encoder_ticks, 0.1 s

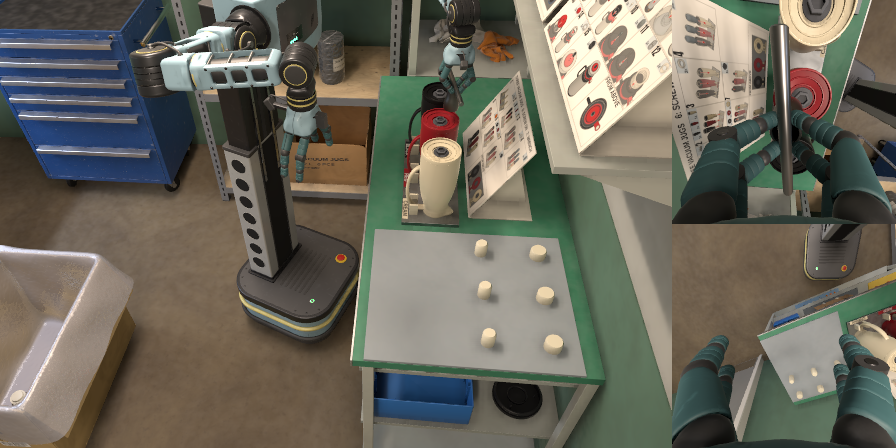R joints 9 105 3 111 -72 96 111, 382 -418 492, 0 0 -100, 0 100 0, 112, tips 19 -66 131, 19 66 131, -19 66 131, -19 -66 131. L joints 88 39 -90 90 -92 89 -102, 520 168 360, 1 0 -100, -89 -46 -1, 7, tips 21 12 129, 19 -12 130, -19 -9 129, -19 14 130. Torso joints 909. Base. Camera 922 -1223 1284, -35 59 -72, 88 47 -4
2152,3238,2082,3308,1230,3141,3311,112,19,-66,131,19,66,131,-19,66,131,-19,-66,131,3045,2491,1029,3071,998,3055,890,7,21,12,129,19,-12,130,-19,-9,129,-19,14,130,909,0,0,2048

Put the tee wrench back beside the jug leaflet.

2155,3238,2080,3310,1229,3141,3312,112,19,-66,131,19,66,131,-19,66,131,-19,-66,131,3039,2653,1036,3143,1000,3061,1061,0,18,-7,119,19,20,109,-19,20,109,-19,-19,110,910,0,0,2048
